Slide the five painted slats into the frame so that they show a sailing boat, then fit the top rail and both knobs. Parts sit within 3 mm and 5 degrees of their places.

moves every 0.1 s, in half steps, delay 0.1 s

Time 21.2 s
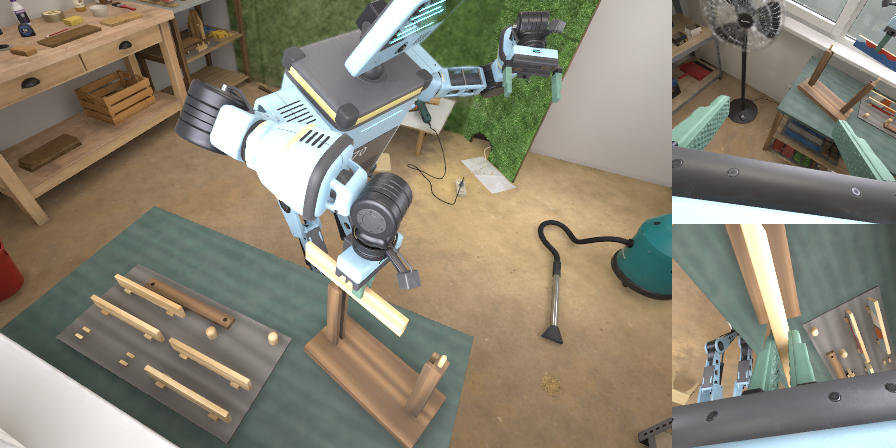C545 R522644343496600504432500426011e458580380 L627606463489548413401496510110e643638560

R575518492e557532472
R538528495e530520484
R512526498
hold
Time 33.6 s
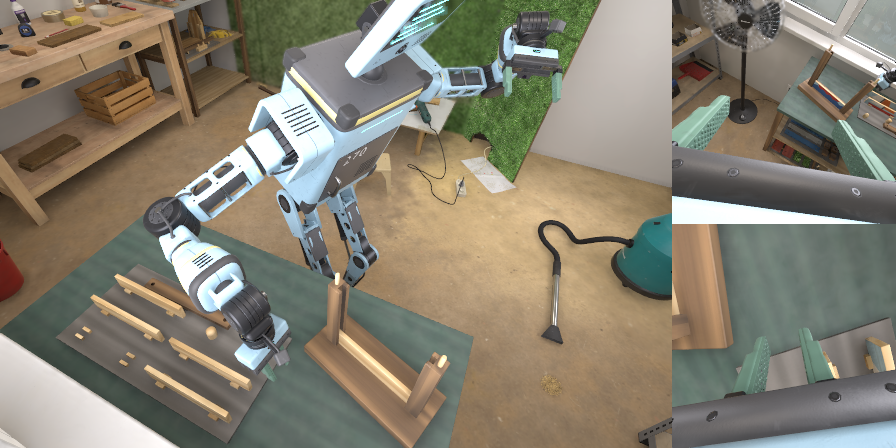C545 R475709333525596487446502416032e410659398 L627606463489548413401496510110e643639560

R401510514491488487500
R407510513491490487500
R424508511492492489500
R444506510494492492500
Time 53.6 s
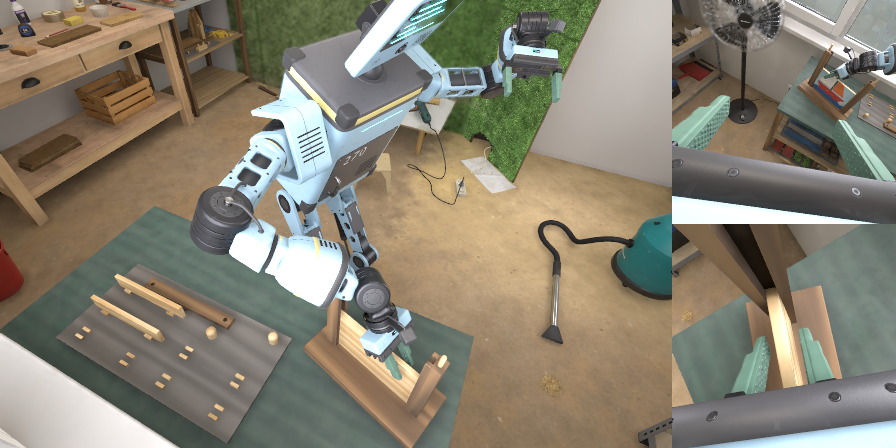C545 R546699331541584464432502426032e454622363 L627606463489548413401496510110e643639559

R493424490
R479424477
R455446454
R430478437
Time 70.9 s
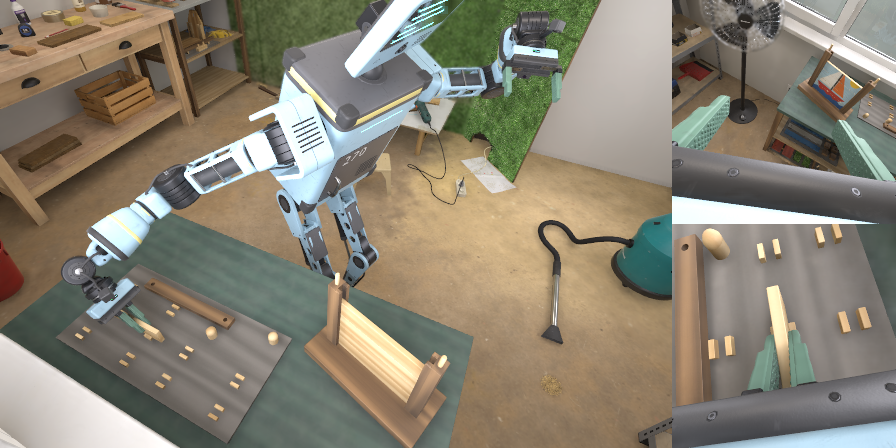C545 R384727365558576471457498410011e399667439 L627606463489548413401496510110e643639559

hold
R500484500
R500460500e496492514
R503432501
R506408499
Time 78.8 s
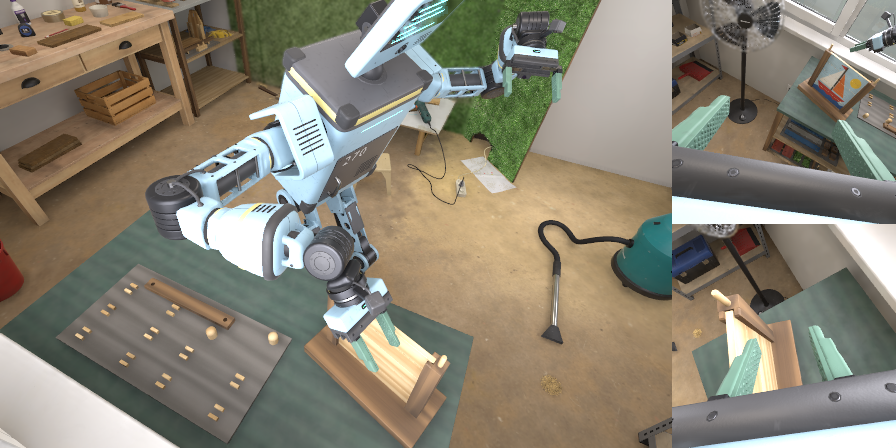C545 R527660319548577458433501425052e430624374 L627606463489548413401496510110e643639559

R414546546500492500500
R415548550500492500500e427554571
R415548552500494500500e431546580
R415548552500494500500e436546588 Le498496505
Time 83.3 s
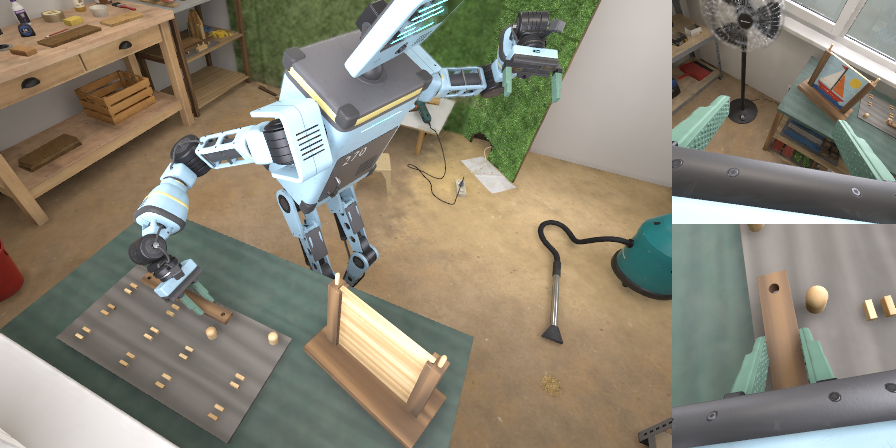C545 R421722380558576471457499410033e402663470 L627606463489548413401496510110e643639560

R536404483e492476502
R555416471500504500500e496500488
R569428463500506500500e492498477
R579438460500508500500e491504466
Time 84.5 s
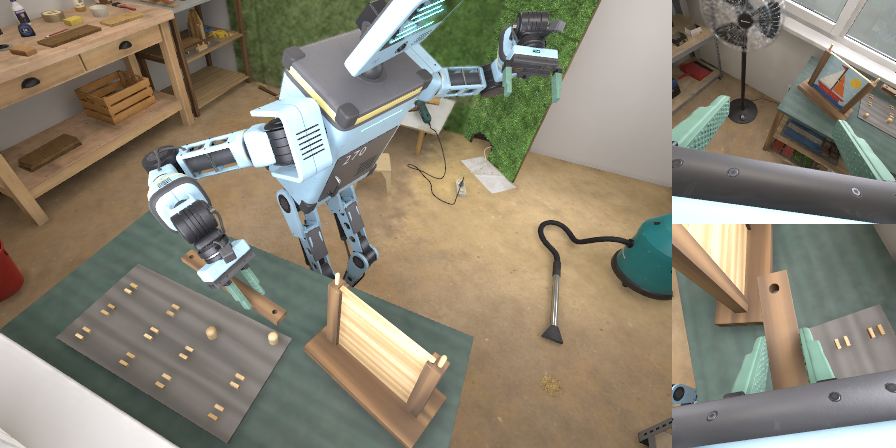C545 R466679358553577465445500416033e394654443 L627606463489548413401496510110e643638560

R584446458500508500500
R584446458500508500500e522456384
R586446457500508500500
R587448458500508500500
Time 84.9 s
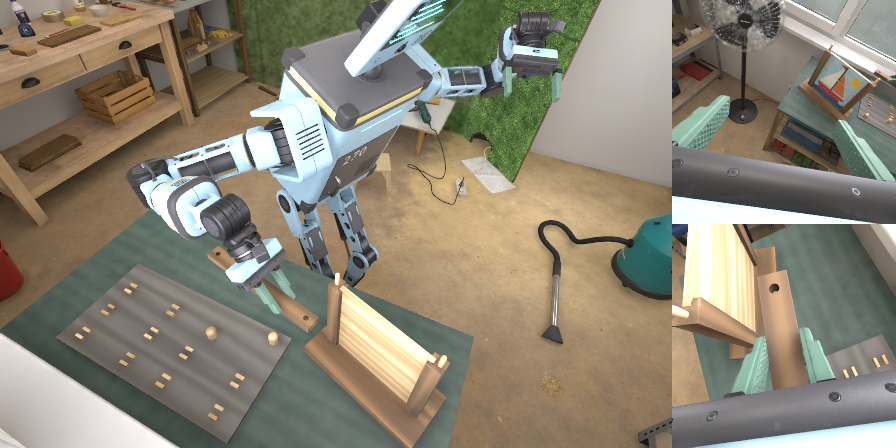C545 R485667350551577463441500419033e396647419 L627606463489548413401496510110e643638560

R584446458500508500500
R584448458500508500500
R587450458500508500500
R588454457500508500500
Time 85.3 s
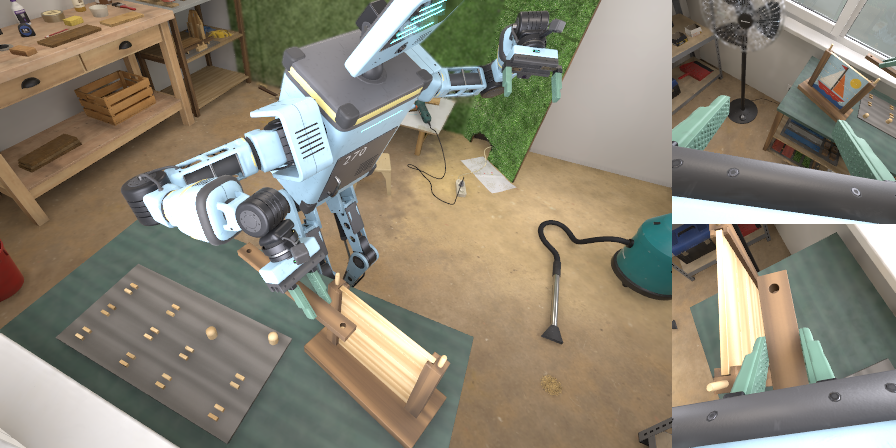C545 R503656341549578460436501423033e407638395 L627606463489548413401496510110e643638560

R590462456500506500500
R594474455500504500500
R595484454500502500500
R594494455e584466446
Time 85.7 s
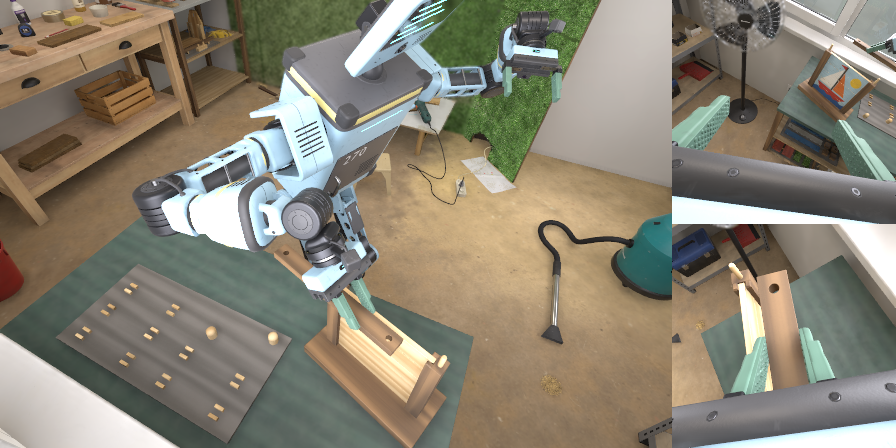C545 R523649331547578459433501426033e423627378 L627606463489548413401496510110e643638560

R587504456e582476454
R568518466
R536528483
R511530494
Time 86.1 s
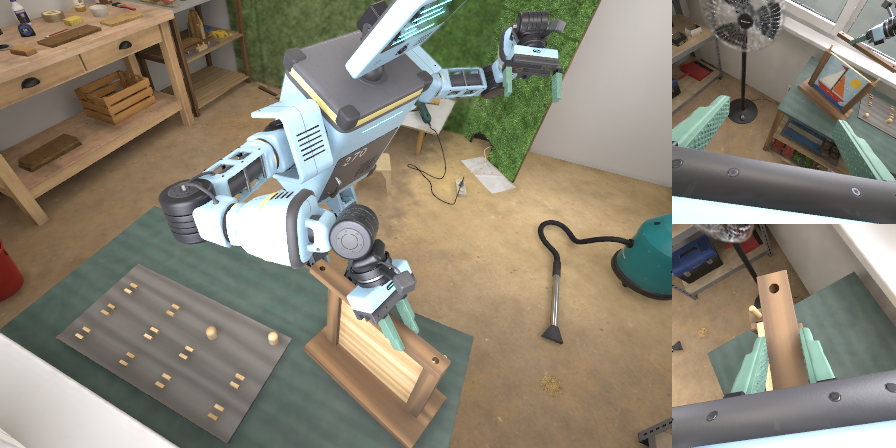C545 R540651323547578459433501426033e440621368 L627606463489548413401496510110e643639559

R499514498
hold
hold
hold
R508502511
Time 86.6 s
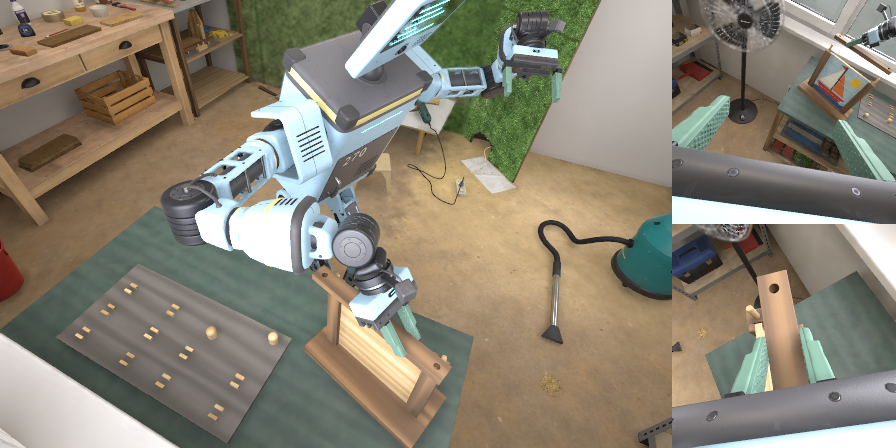C545 R540654322547578459433501426033e441621368 L627606463489548413401496510110e643639559

R519504524
R528504531
R527504529501500502500
R519508524
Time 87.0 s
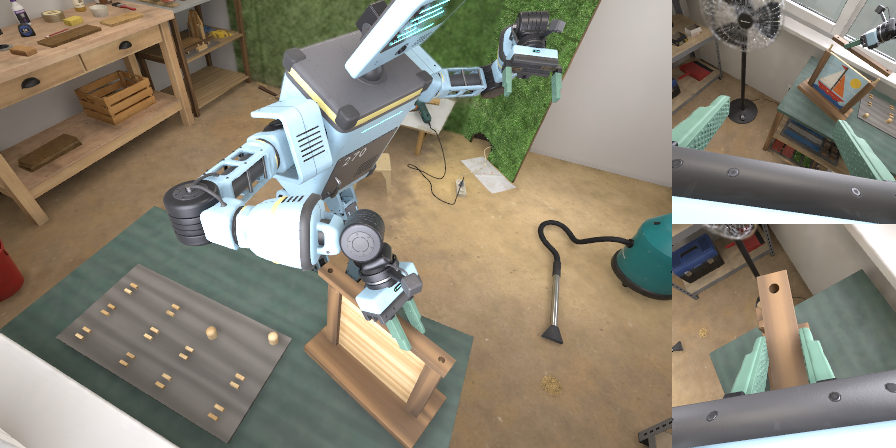C545 R543655326547578459433501426033e443621367 L627606463489548413401496510110e643639559

R513512516
R506514506
R501512502
R500510500
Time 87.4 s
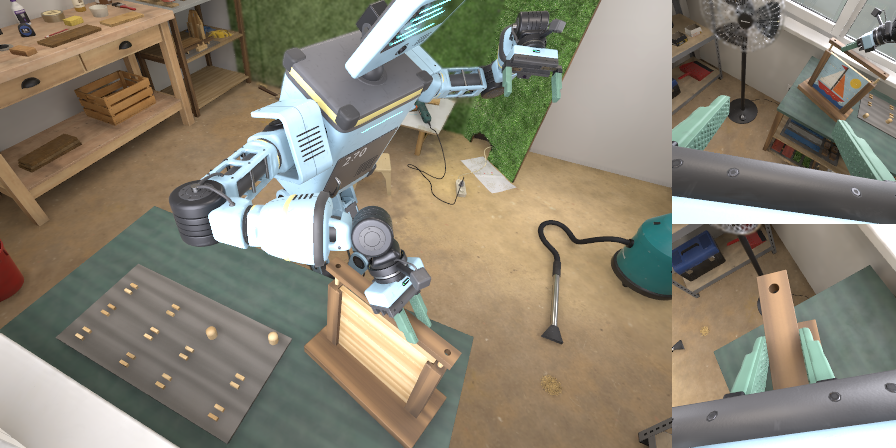C545 R547657330546579459433501426033e445620366 L627606463489548413401496510110e643639559

R500510500
R500512500
R498512501
R499508503500502500500
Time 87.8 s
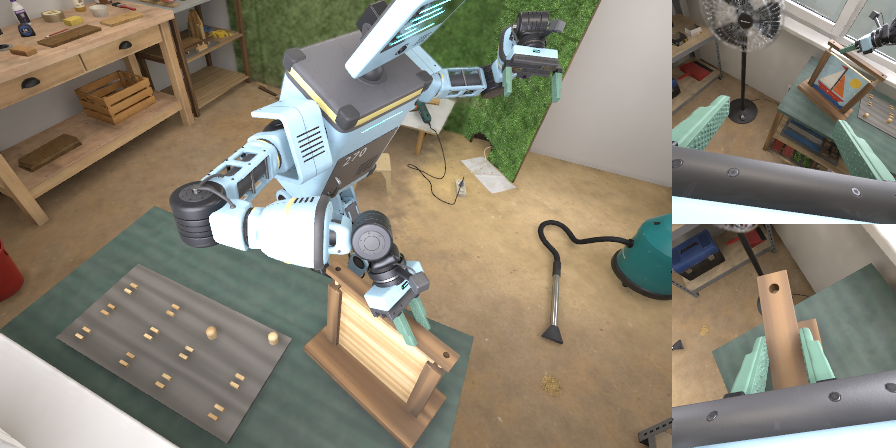C545 R547660330546579459433501426033e445621366 L627606463489548413401496510110e643639559

R501504502
R500502500
R499504498500498500500e496494502
R499506498e496492502
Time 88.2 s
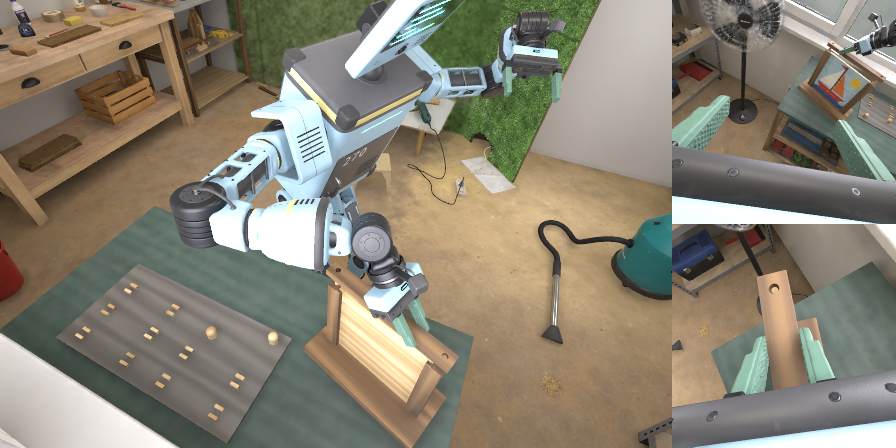C545 R547661330546579459433501426033e445621366 L627606463489548413401496510110e643639559

R500508500499500498500e496494502
R501518502499500498500e494502501
R500516500496500497500
R498518501496500497500
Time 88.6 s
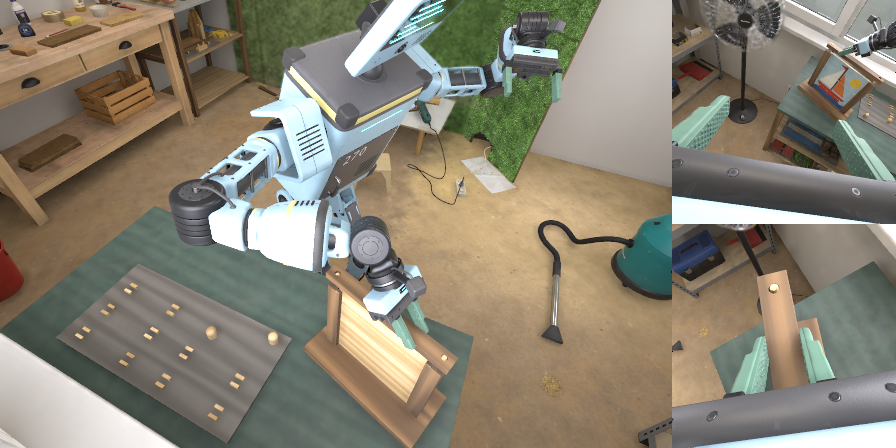C545 R547663330547578459433501426033e444620367 L627606463489548413401496510110e643638560

R500514500
R500512500
R500508500
hold
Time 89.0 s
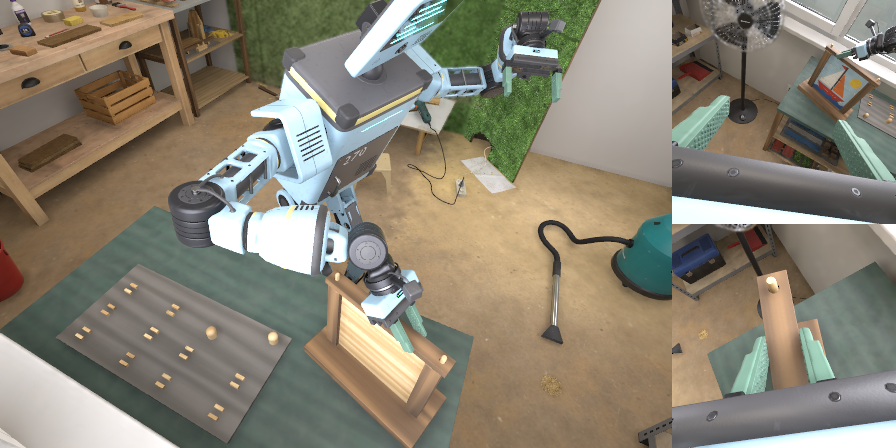C545 R547667330548576457433501426033e444621367 L627606463489548413401496510110e643639560

hold
R500502500500500500519
hold
hold
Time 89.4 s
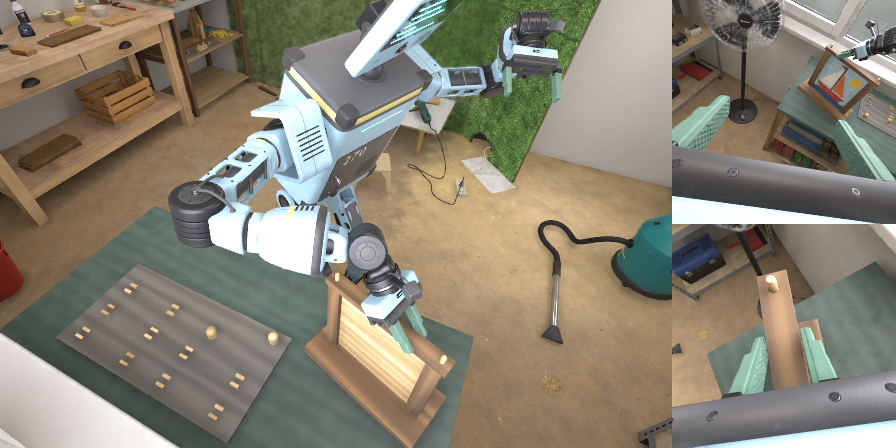C545 R547667330548576457433501426043e444621367 L627606463489548413401496510110e643639560

hold
hold
hold
R500474500500500500490
R496448497
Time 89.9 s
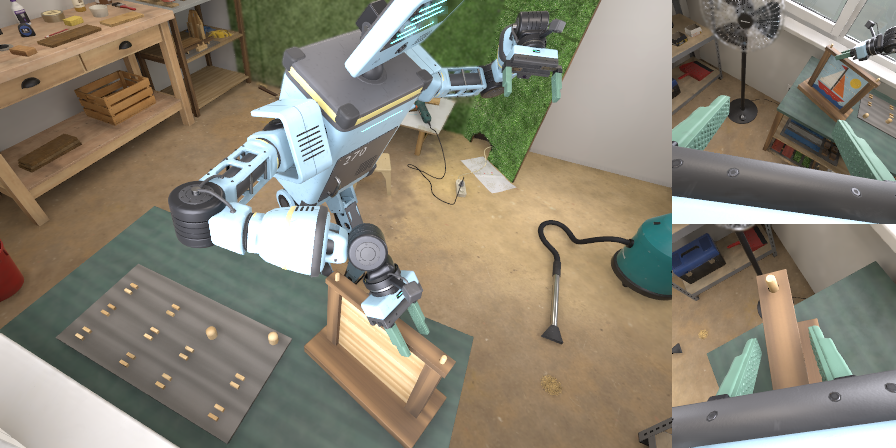C545 R546667330548577458433501426051e444621367 L627606463489548413401496510110e643639560

R481440481
R460450460
R439474444
R424502443500496500500
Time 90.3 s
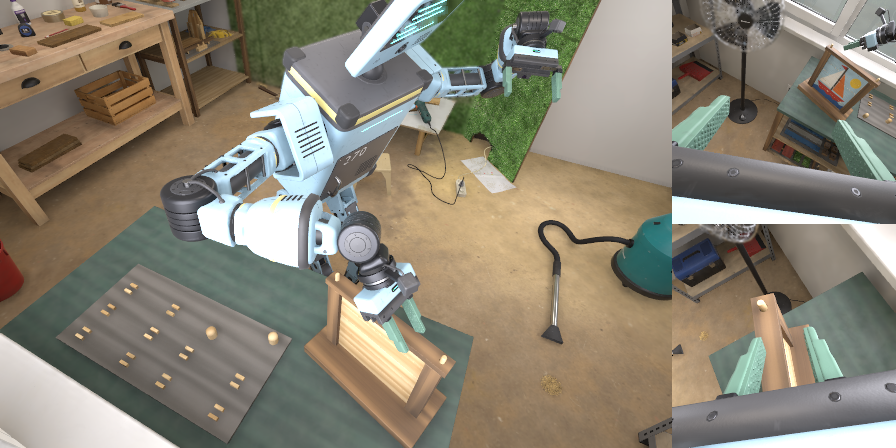C545 R541655324549576457433501426042e441619368 L627606463489548413401496510110e643639560

R416532470500490500500
R415550502500486500500
R422562532500484500500
R428566548500482500500
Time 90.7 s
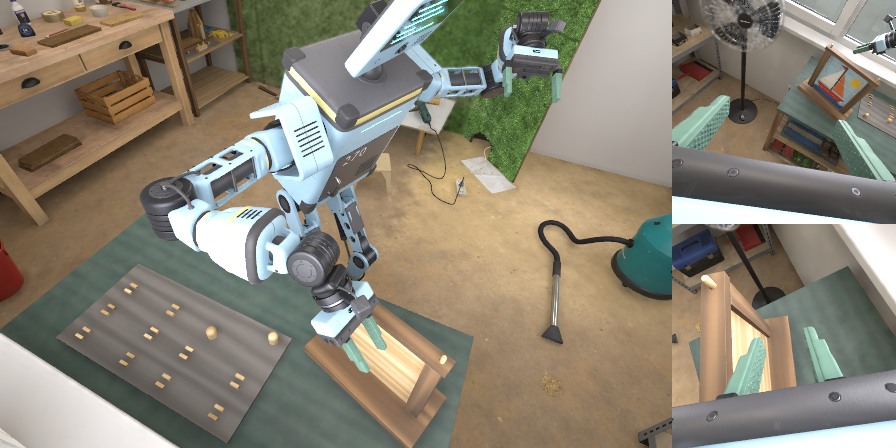C545 R523662320552576461439501421042e428626375 L627606463489548413401496510110e643639560

R432568555500480500500
R433566554500480500500e435536562
R432566555501480502500e443532567
R432566555501480502500e449542570
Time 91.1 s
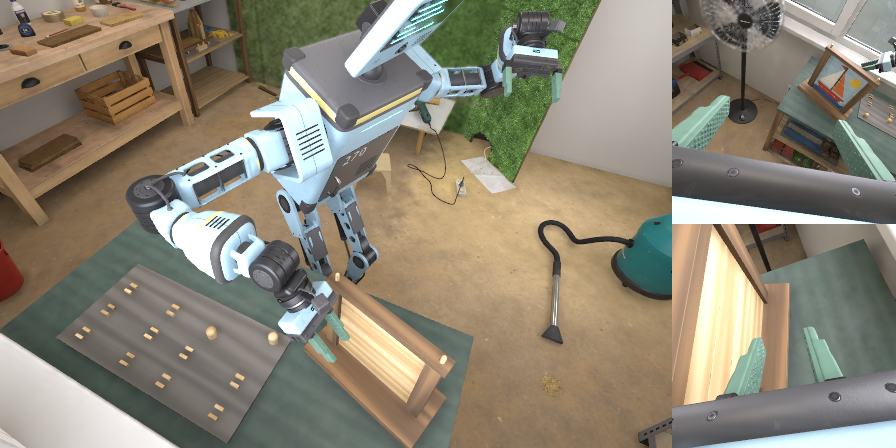C545 R508677331557576468451500413042e413635388 L627606463489548413401496510110e643639560

R434566555500480500500
R433568556500480500500
R432568555500480500500
R432566555500482500500
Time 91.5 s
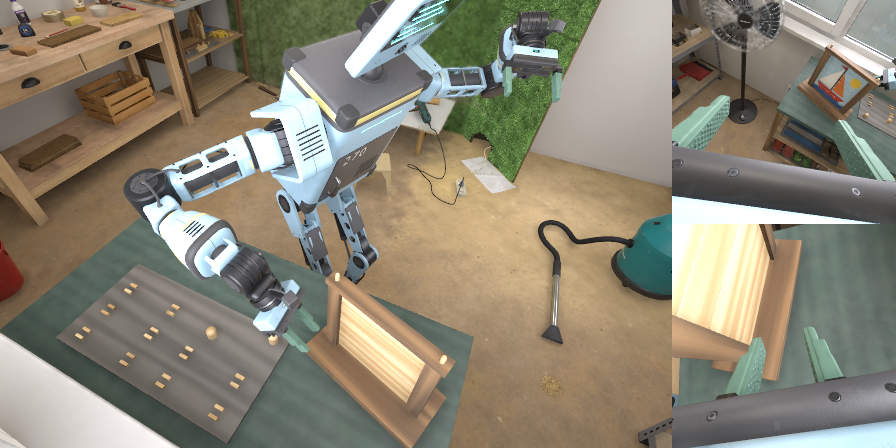C545 R494691343561576476464500407042e402644404 L627606463489548413401496510110e643639560

R433566556502480499500
R433566556503480501500
R433564554501480502500
R438560549500482500500
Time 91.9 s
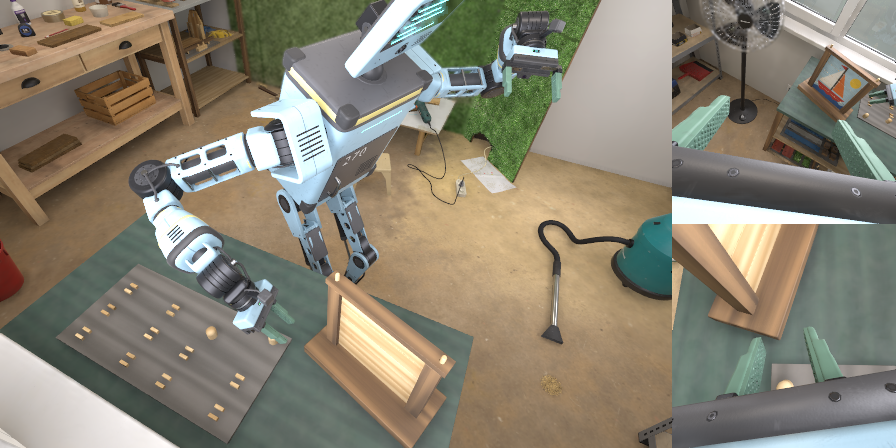C545 R479705355564576485477500403042e397650421 L627606463489548413401496510110e643639560

R451548540500486500500
R467532527500490500500
R484516513
R495504503
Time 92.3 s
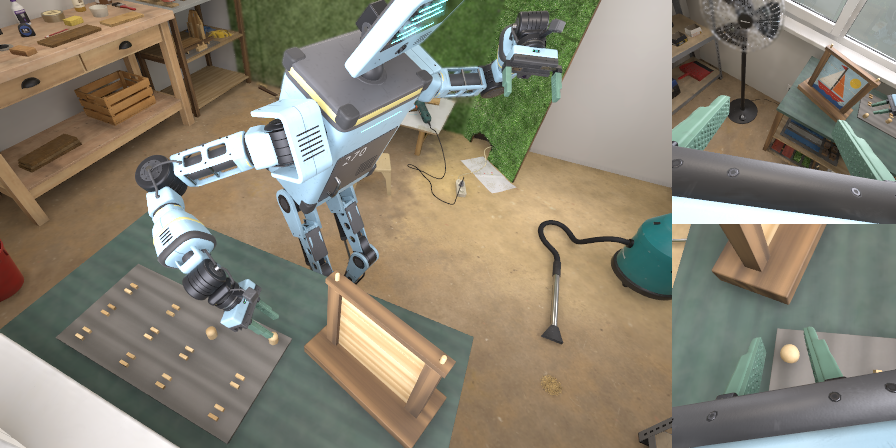C545 R470714362565575490486500401042e395654431 L627606463489548413401496510110e643639560

hold
hold
R502520499e502498490
R502542499
R500552500
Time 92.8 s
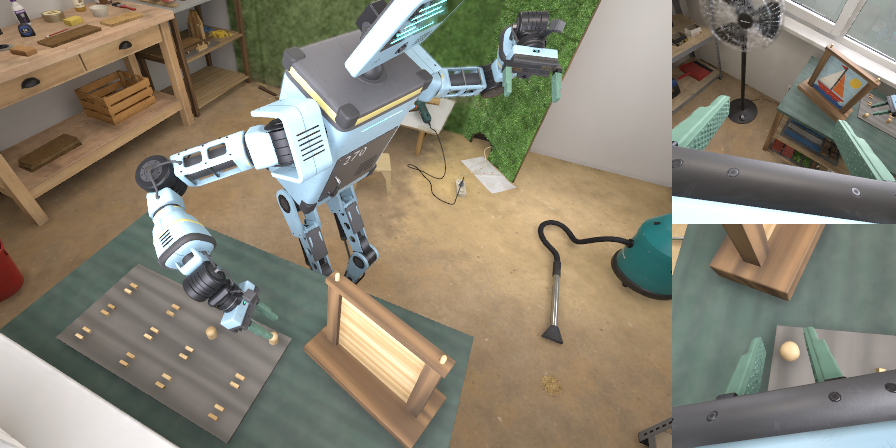C545 R470717362565575491486500401042e395654431 L627606463489548413401496510110e643639560

R500552500
R500546500498500501500
R500536500
R500520500
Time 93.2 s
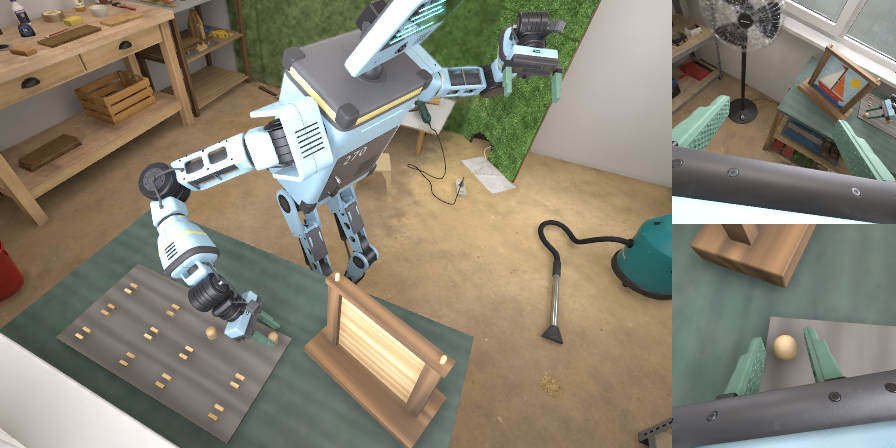C545 R470727362565576490486499401042e397657429 L627606463489548413401496510110e643638560

R498508501
hold
hold
R500500500500500500460
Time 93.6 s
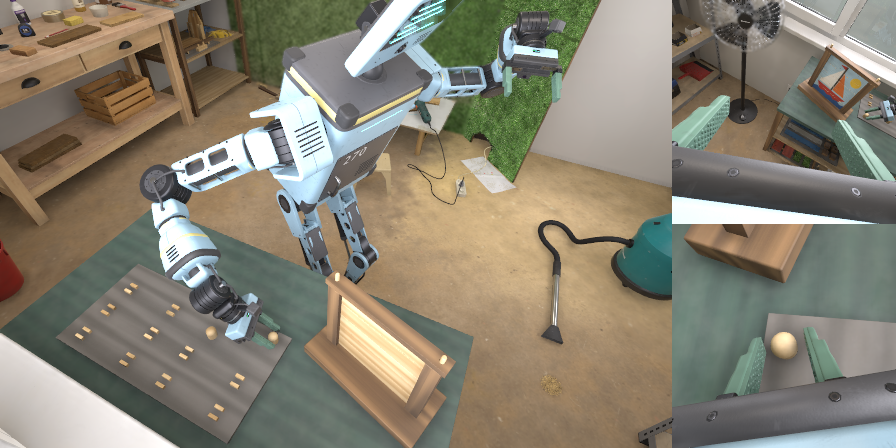C545 R470729362565576490486499401042e397658429 L627606463489548413401496510110e643638560

R500500500500500500460
R500500500500500500464
hold
R500494500
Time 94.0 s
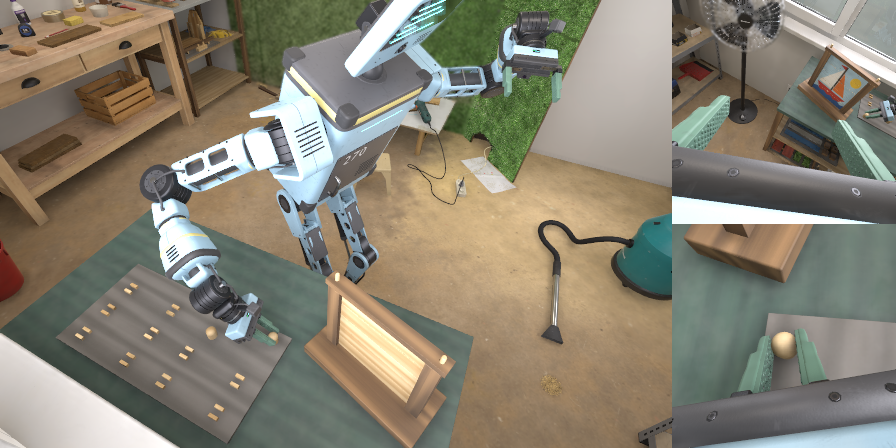C545 R470729362565576490486499401024e397658429 L627606463489548413401496510110e643638560

R500472500
R500446500
R502420499
R508402498
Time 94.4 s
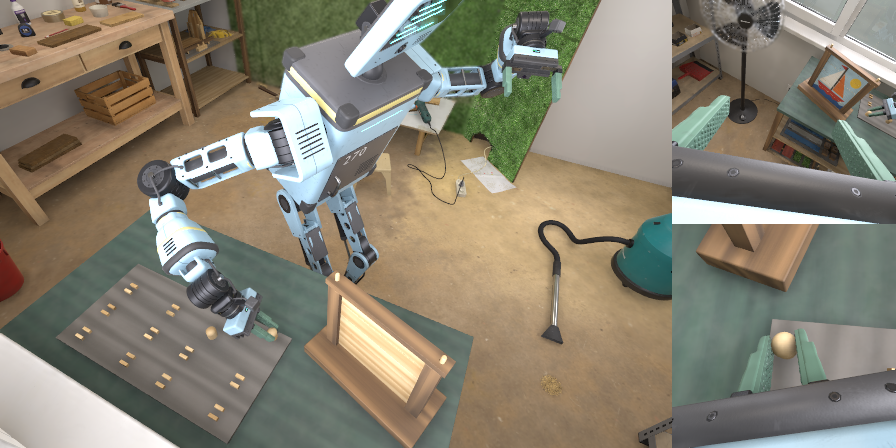C545 R470721362565576490486499401024e396656430 L627606463489548413401496510110e643638560

R520396491e499492498
R534398482e504502482
R546404471e506490456
R557408467
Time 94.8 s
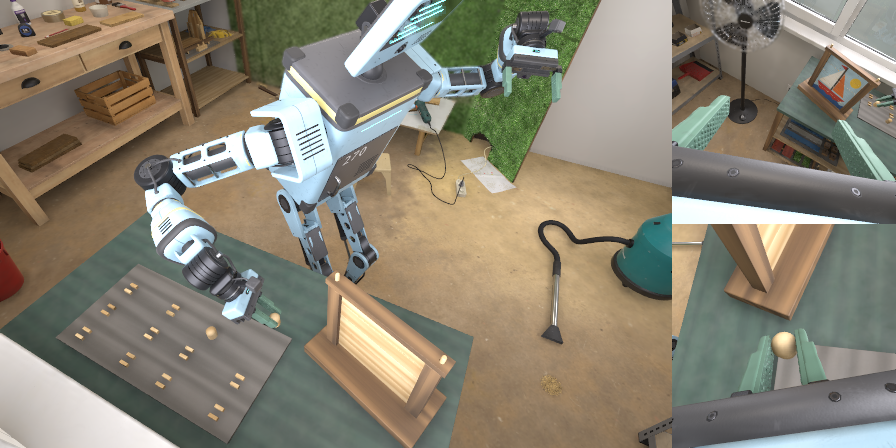C545 R475699360565576490486499401024e395653430 L627606463489548413401496510110e643638560

R564414463
R566416462
R566416462
R566418462
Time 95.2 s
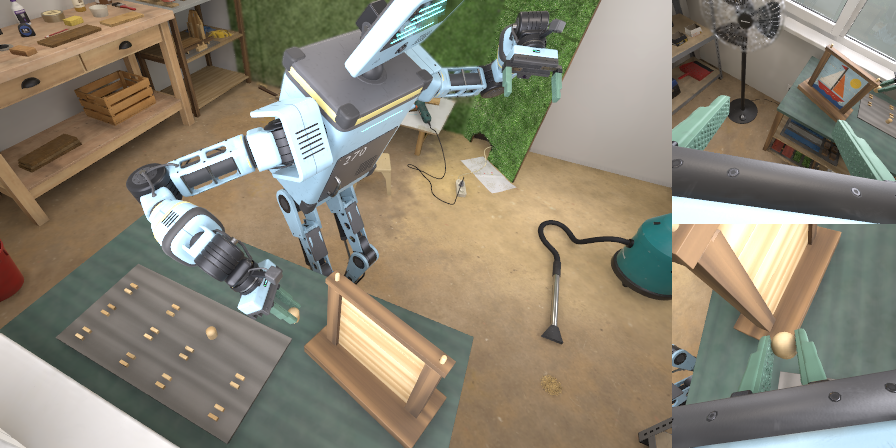C545 R488680352564576491487500401024e398648414 L627606463489548413401496510110e643639560

R566418462
R566418462
R566418462
R568422462
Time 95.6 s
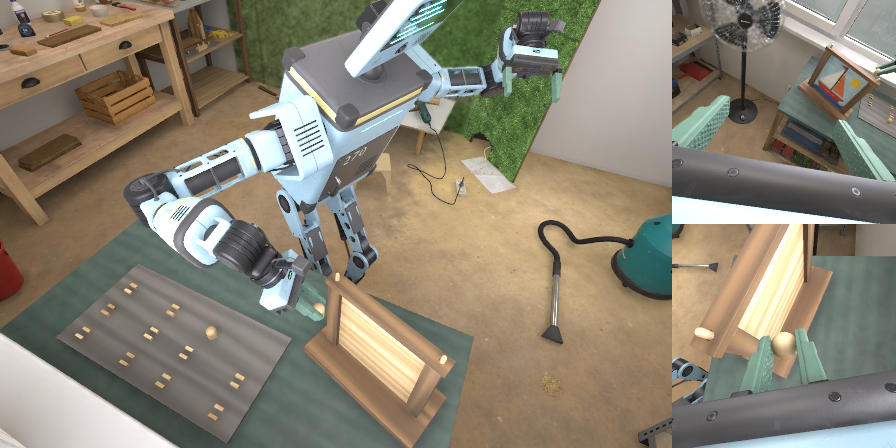C545 R503663345564576491487500401024e406641397 L627606463489548413401496510110e643639560

R573428459
R580438455
R587456451
R593472448
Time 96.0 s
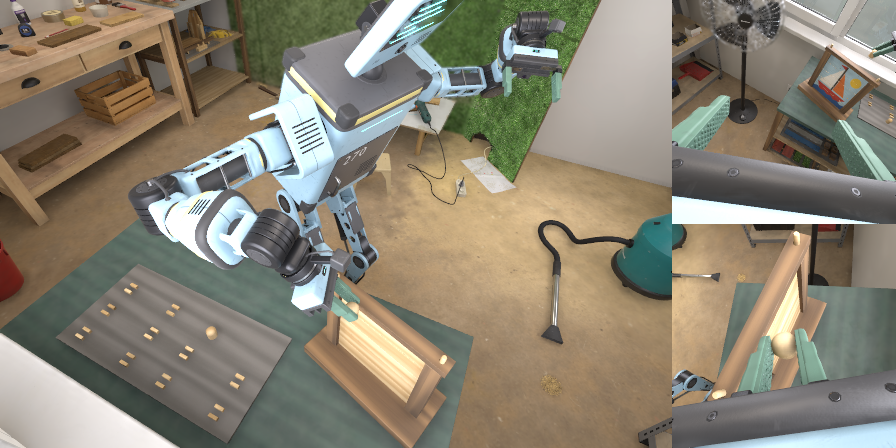C545 R519648335564576492487500401024e419630382 L627606463489548413401496510110e643639560

R596488446e583456447
R595500445e587470451
R590510448
R581516452
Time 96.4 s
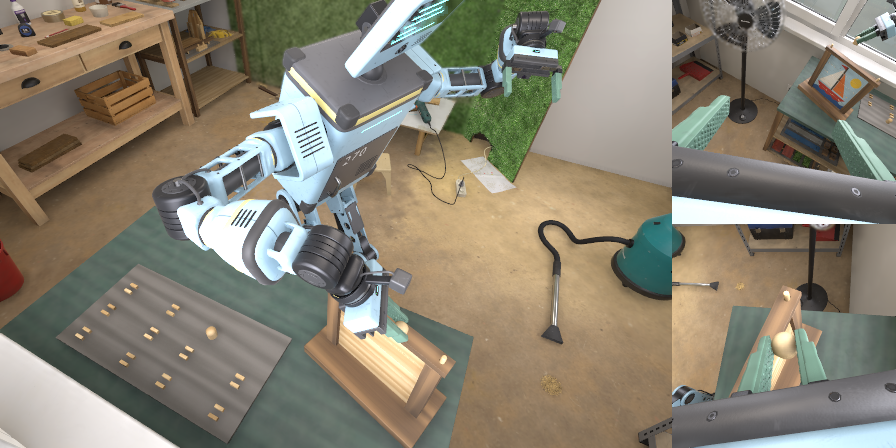C545 R539646324564576492487500401024e437620370 L627606463489548413401496510110e643639560

R554528469
R522534486
R502524495
hold
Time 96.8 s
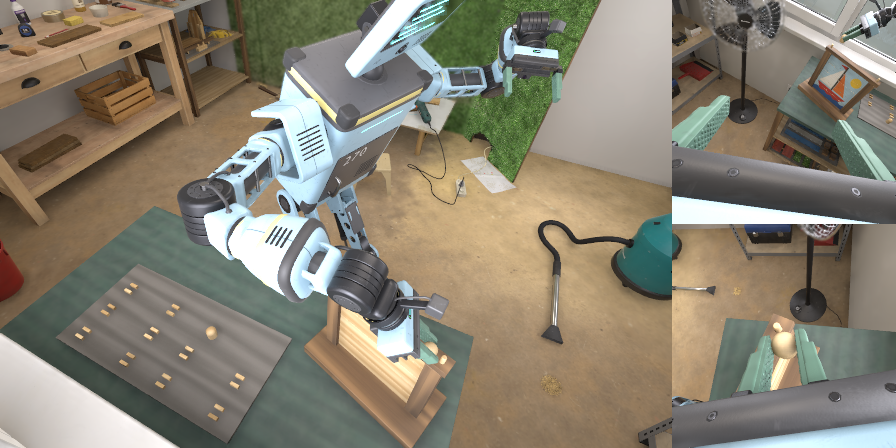C545 R549652319564576491487500401024e449618365 L627606463489548413401496510110e643639560

hold
R500502500
hold
hold
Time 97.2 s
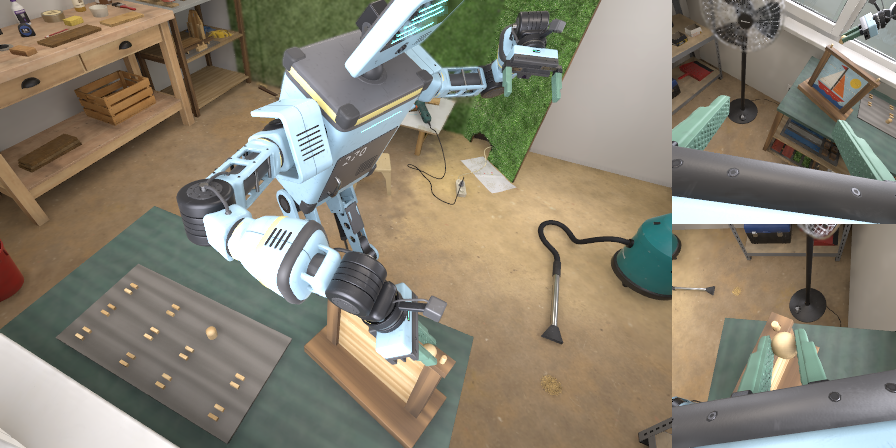C545 R549652318565576491487500401024e449618365 L627606463489548413401496510110e643639560

R522502504
R545504508
R549510510
R535514506501500497500
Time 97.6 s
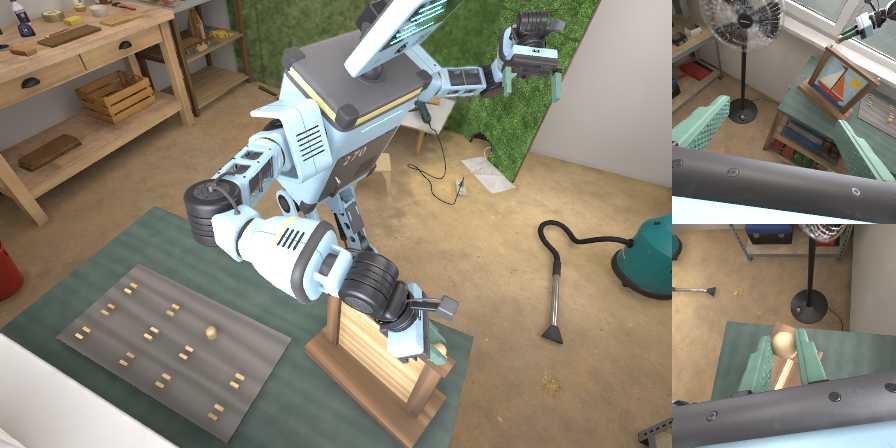C545 R555653319565576491487500401024e452618364 L627606463489548413401496510110e643639560

R517514502
R504512500
R501512502
R501512502
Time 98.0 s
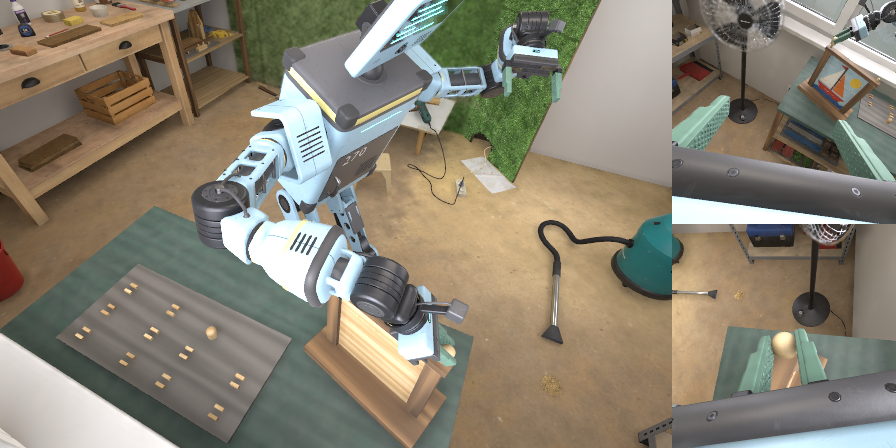C545 R558656320565575492487501401024e455618364 L627606463489548413401496510110e643639560

R500512500
R500514500
R500514500e500496500
hold
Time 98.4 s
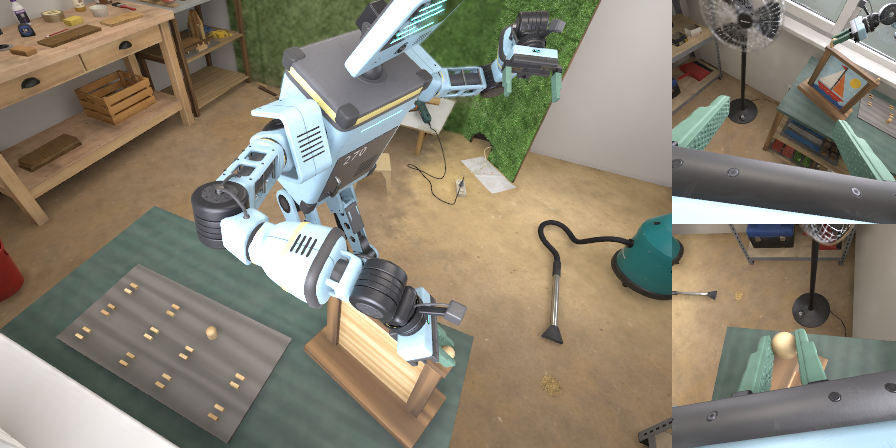C545 R558657320566575491487501401024e455618364 L627606463489548413401496510110e643639560

hold
R500508500
hold
R500514500
R500518500
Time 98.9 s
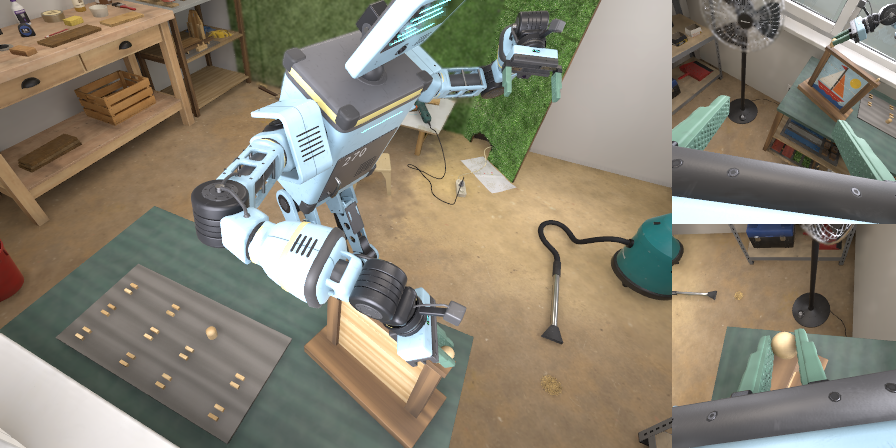C545 R558657320566575491487501401024e455617364 L627606463489548413401496510110e643639559

R500522500
R500526500
R500528500
R500526500
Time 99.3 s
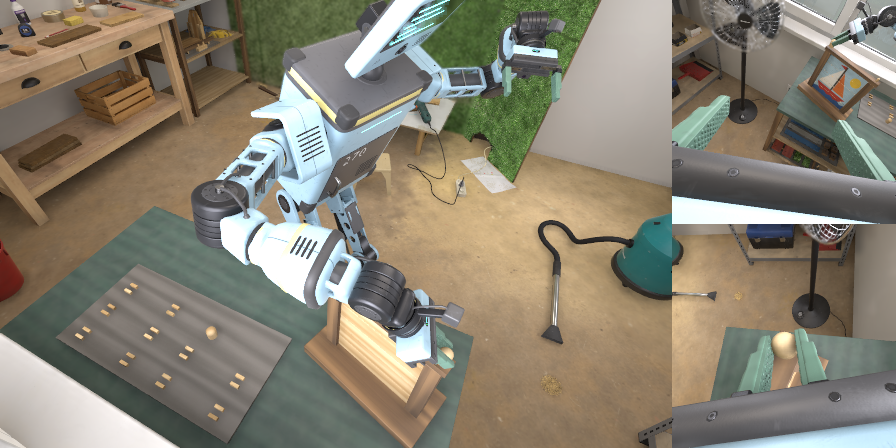C545 R558659320566574491486500401024e455618364 L627606463489548413401496510110e643639559

R500522500
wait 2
R500512500
R500506500
R500502500
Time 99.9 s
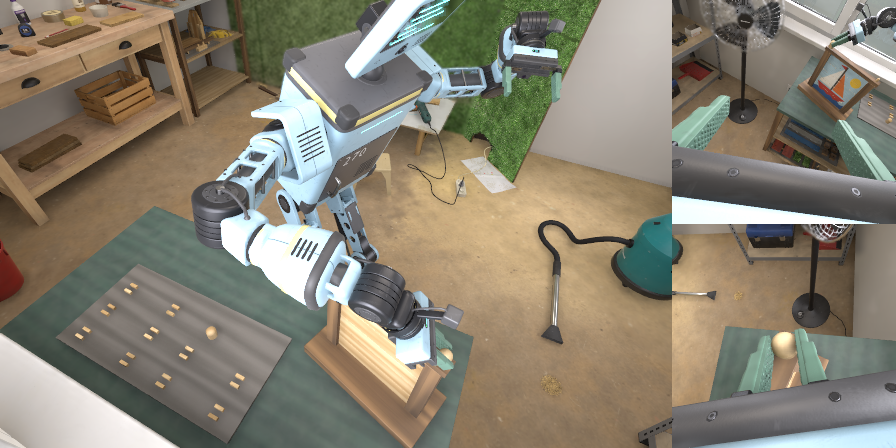C545 R558660320566574491486500401024e455618364 L627606463489548413401496510110e643639559

R500498500
hold
hold
hold
R500498500500500500520
